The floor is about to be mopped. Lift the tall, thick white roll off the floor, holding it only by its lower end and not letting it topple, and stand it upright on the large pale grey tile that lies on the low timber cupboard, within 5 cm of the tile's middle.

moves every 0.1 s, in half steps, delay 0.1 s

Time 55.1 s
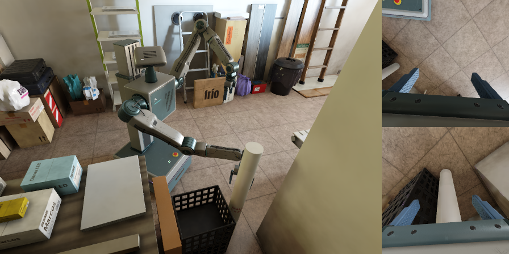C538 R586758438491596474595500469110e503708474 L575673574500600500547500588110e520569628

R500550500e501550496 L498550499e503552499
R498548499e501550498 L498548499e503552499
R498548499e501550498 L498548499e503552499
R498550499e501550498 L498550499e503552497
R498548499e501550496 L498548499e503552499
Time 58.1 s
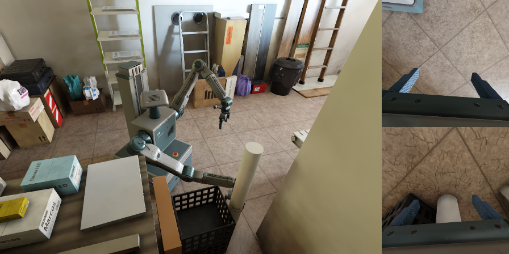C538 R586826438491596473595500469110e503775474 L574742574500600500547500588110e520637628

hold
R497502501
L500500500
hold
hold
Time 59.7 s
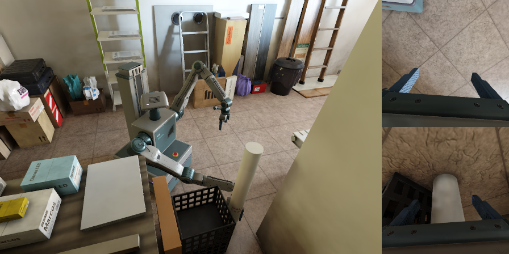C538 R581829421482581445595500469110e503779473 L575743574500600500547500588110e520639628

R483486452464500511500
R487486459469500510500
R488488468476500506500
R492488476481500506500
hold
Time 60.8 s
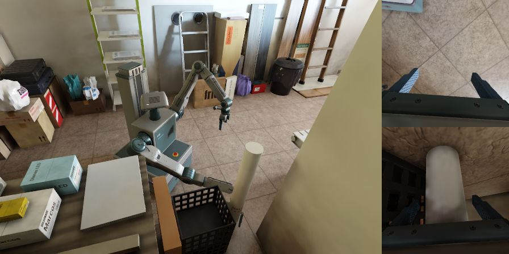C538 R577826411475562425595500469104e504776471 L575743574500600500547500588110e520639628

R498498499501500498460
R498498499501500498490
R498498499500500500490
R498496499498500499490
R499494502
R499492504496500501500
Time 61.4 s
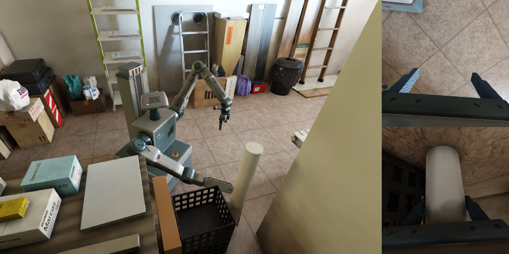C538 R577826411475562425595500469078e504777471 L575743574500600500547500588110e520639628

R500490506493500502500
R502488507493500502500
R504484508493500502500
R504480508493500502500
R502474505493500502500
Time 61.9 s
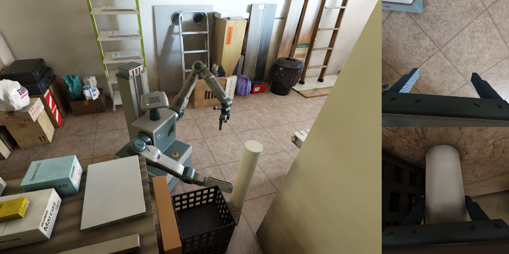C538 R577826411474559423595500469078e504776472 L575743574500600500547500588110e520639628

R502466501
R501456498
R499448496496500499500
R499438497
R499440496
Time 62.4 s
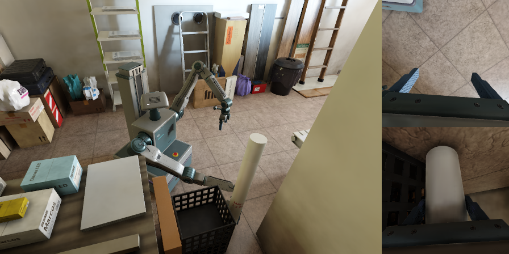C538 R577821411473556422595501469077e504777473 L575743574500600500547500588110e520639628

R499450497
R499468497
hold
L497496501
hold
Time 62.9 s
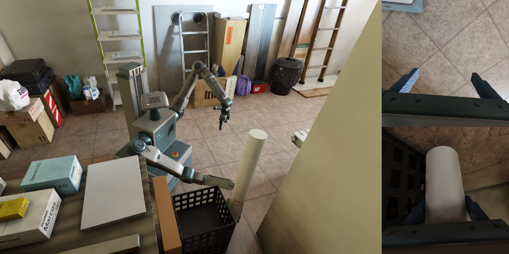C538 R577815410474557422595500469077e503778474 L575743574500600500547500588110e520639628

hold
hold
R500488500504500499500
R500486500 L497494501
R500482500e502492501 L497490501e503494497
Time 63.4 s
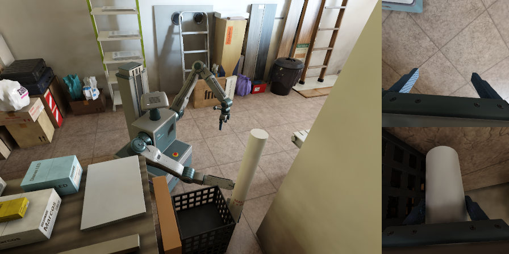C538 R577815411474557422595501469077e503778474 L575743574500600500547500588110e520639628

R499476502e501484503 L497484501e503486497
R501466503494500498500e501474503 L498474499e506478496
R501460504e502466501 L498466499e504470495
R501452503503500499500e503458499 L498458499e504462495
R499444502e503450497 L497450501e503456497
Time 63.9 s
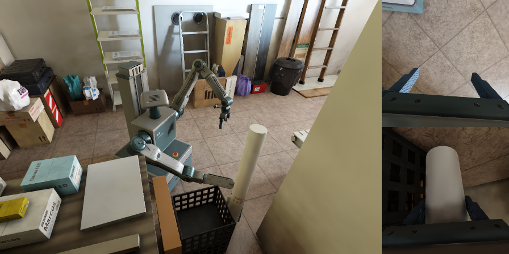C538 R577811411474554420595500469077e503775474 L575739574500600500547500588110e520636628

R499436502507500498500e503446497 L497444501e503450497
R499426502e502444501 L497436501e501446498
R499420502494500498500e501444504 L497430501e498442495
R499424502e501444504 L497432501e498442495
R499428502e503442503 L498436499e499444496
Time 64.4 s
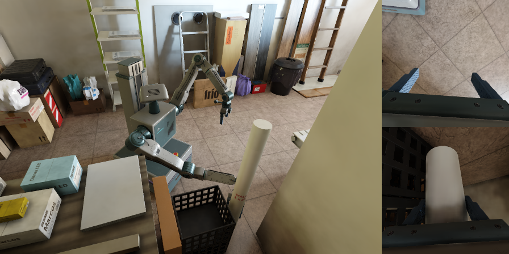C538 R577798410474557422595500469077e503764474 L575727574500600500547500588110e519625629

R499436502e503442499 L498444499e504446495
R499438502e503440497 L498444499e504448495
R499436502e504440495 L497444501e505448498
R499434502e503442497 L497442501e503446497
R499432502e502444501 L497442501e503446497
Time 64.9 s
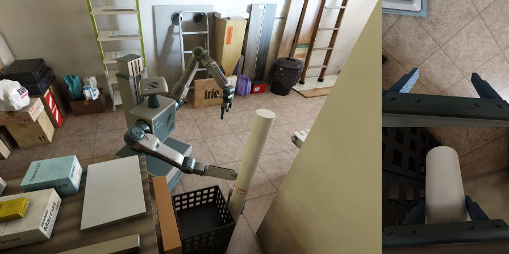C538 R577786410474557422595501469077e503753474 L575715574500600500547500588110e519613628

R499432502e501444503 L497440501e501446496
R499436504e502444501 L497442501e504446495
R499434502e503440499 L497442501e504446495
R499436502506500500500e504438495 L496444501e506446496
R499434502e504438495 L496442501e504446495
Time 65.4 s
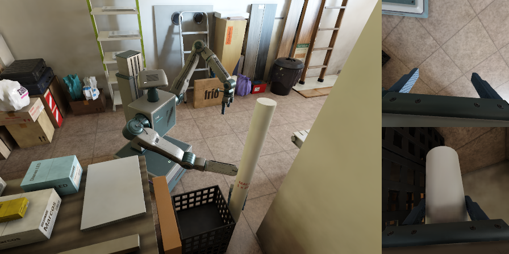C538 R577775411474555421595500469077e503741475 L575703574500600500547500588110e519602628

R499434502e503440497 L496442501e504446495
R499432502e501444503 L497440501e504446495
R499434502492500497500e501446503 L497442501e504446495
R499436504e501444503 L497444501e506448496
R499434504e502442501 L496442501e504446495
